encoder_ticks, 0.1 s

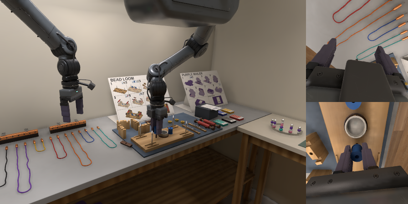R joints 48 26 -108 102 -58 -44 61, 231 -96 65, 0 0 -100, -99 -13 0, 25. L joints 87 38 -132 104 -47 -13 -162, 390 239 160, 0 0 -100, 72 -70 0, 94. Torso joints 776. Base. Camera -459 417 457, 78 -56 -28, -57 -82 2
2593,2348,820,3204,1388,1553,2744,25,3032,2480,541,3236,1517,1901,208,94,776,0,0,2048

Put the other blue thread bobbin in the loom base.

2585,2344,814,3182,1414,1555,2720,22,3032,2480,541,3236,1517,1901,208,94,776,0,0,2048
